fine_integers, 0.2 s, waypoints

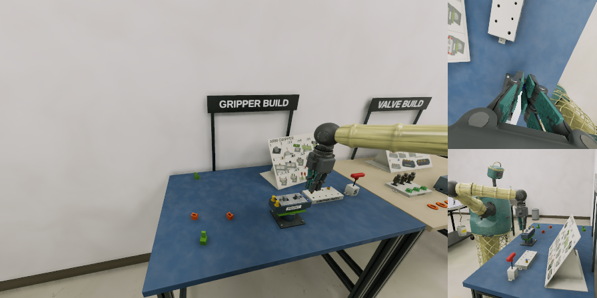R 658 -403 165, 0 -1 -100, -99 -17 0, 8. Base. Camera 143 -4 559, 92 -3 -39, -3 -100 0
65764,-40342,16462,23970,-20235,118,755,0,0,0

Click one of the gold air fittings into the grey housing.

64233,-38544,15527,24053,-20135,-40,0,-6,14,-1
